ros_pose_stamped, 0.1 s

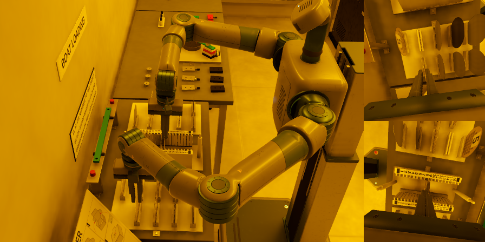R 553 -2 119, 3 0 -100, 100 0 3, 0. L 631 309 101, 0 0 -100, -100 0 0, 11. Base. Camera 476 1219 1191, 1 -77 -63, -100 -2 2
right_pose: {position: {x: 0.5525, y: -0.0019, z: 0.1186}, orientation: {x: 0.706, y: 0.708, z: 0.009, w: 0.010}}
right_gripper: {position: 0.0000}
left_pose: {position: {x: 0.6312, y: 0.3086, z: 0.1009}, orientation: {x: 0.706, y: -0.708, z: 0.000, w: 0.001}}
left_gripper: {position: 0.0110}
base: {forward: 0.0000, left: 0.0000, turn_left: 0.000}

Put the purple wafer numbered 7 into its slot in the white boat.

right_pose: {position: {x: 0.5536, y: -0.0020, z: 0.1046}, orientation: {x: 0.706, y: 0.708, z: 0.000, w: 0.001}}
right_gripper: {position: 0.0004}
left_pose: {position: {x: 0.6308, y: 0.3089, z: 0.0993}, orientation: {x: 0.707, y: -0.708, z: 0.000, w: -0.001}}
base: {forward: 0.0001, left: 0.0000, turn_left: 0.000}
